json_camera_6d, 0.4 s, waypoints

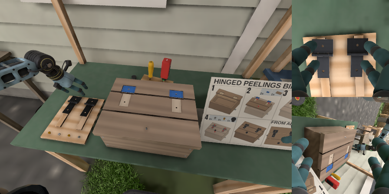R 317 94 263, -82 35 45, -57 -44 -70, 99, tips 19 -58 131, 19 58 131, -19 58 131, -19 -58 131. L -358 -40 659, 7 39 92, 98 16 -14, 73, tips 19 45 131, 19 -45 131, -19 -45 131, -19 44 131. Base. Head 8 49. Camera 581, 0 -65 -76
{"right": {"position": [0.317, 0.094, 0.263], "rotation": [0.043, 0.826, -0.562, -0.565, -0.444, -0.695], "gripper": 0.099, "thumb": [0.019, -0.058, 0.131], "index": [0.019, 0.058, 0.131], "middle": [-0.019, 0.058, 0.131], "ring": [-0.019, -0.058, 0.131]}, "left": {"position": [-0.358, -0.040, 0.659], "rotation": [0.199, -0.908, 0.369, 0.977, 0.155, -0.144], "gripper": 0.073, "thumb": [0.019, 0.045, 0.131], "index": [0.019, -0.045, 0.131], "middle": [-0.019, -0.045, 0.131], "ring": [-0.019, 0.044, 0.131]}, "base": [0.000, 0.000, 0.000], "head": [0.138, 0.856]}

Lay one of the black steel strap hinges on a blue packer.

{"right": {"position": [0.318, 0.094, 0.263], "rotation": [0.042, 0.823, -0.566, -0.570, -0.446, -0.690], "gripper": 0.100, "thumb": [0.019, -0.058, 0.131], "index": [0.019, 0.057, 0.131], "middle": [-0.019, 0.056, 0.131], "ring": [-0.019, -0.059, 0.131]}, "left": {"position": [-0.412, -0.018, 0.690], "rotation": [0.201, -0.914, 0.353, 0.977, 0.161, -0.140], "gripper": 0.073, "thumb": [0.019, 0.045, 0.131], "index": [0.019, -0.045, 0.131], "middle": [-0.019, -0.045, 0.131], "ring": [-0.019, 0.045, 0.131]}, "base": [0.000, 0.000, 0.000], "head": [0.138, 0.856]}
